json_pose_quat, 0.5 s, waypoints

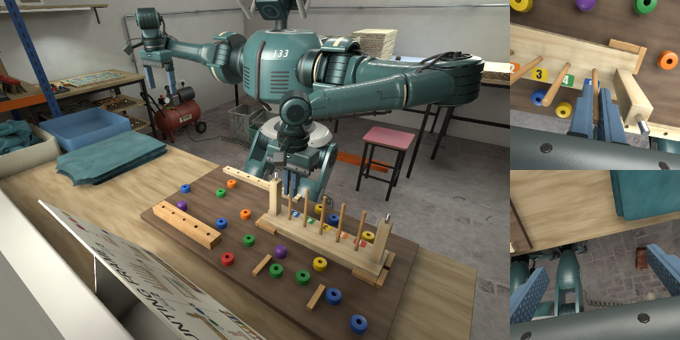R 286 -321 282, 0 0 -100, 0 -100 0, 110. L 371 260 134, 0 0 -100, 0 -100 0, 7. Base. Camera 848 534 530, -66 -53 -52, -61 79 -3
{"right": {"position": [0.286, -0.321, 0.282], "rotation": [0.000, 1.000, 0.000, 0.000], "gripper": 0.110}, "left": {"position": [0.371, 0.260, 0.134], "rotation": [0.000, 1.000, 0.002, -0.001], "gripper": 0.007}, "base": [0.000, 0.000, 0.000]}

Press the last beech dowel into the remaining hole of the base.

{"left": {"position": [0.371, 0.260, 0.120], "gripper": 0.000}}
